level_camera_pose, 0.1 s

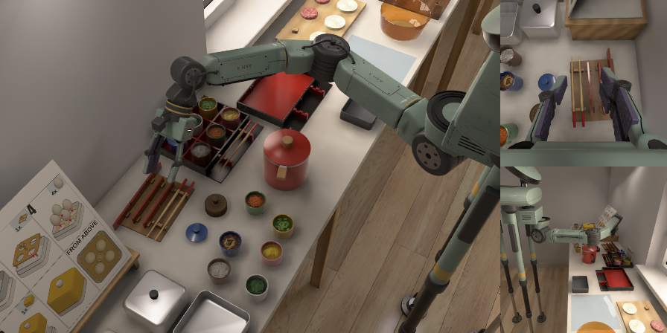R -209 1100 838, -29 78 -56, -87 4 49, 51. Base. Camera 1247, 0 79 61, 100 -1 0
R448775459471578444413504549051 B500500500

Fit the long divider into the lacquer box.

R437783461470574439411501546015
